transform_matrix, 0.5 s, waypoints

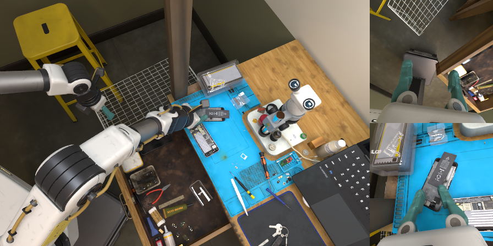R 629 -323 20, 64 -28 -71, -41 -91 0, 25. L 458 -42 68, 0 0 -100, 0 -100 0, 72. Camera 311 -432 799, 31 16 -94, 50 -87 1
right matrix: 0.653 -0.406 0.639 0.629 -0.289 -0.914 -0.285 -0.323 0.700 0.001 -0.714 0.020; gripper: 0.025
left matrix: 1.000 0.001 -0.002 0.458 0.001 -1.000 0.001 -0.042 -0.002 -0.001 -1.000 0.068; gripper: 0.072

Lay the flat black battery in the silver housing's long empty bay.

right matrix: 0.719 -0.082 0.690 0.610 -0.057 -0.997 -0.059 -0.301 0.692 0.003 -0.722 0.020
left matrix: 1.000 0.001 0.000 0.458 0.001 -1.000 0.001 -0.043 0.000 -0.001 -1.000 0.068
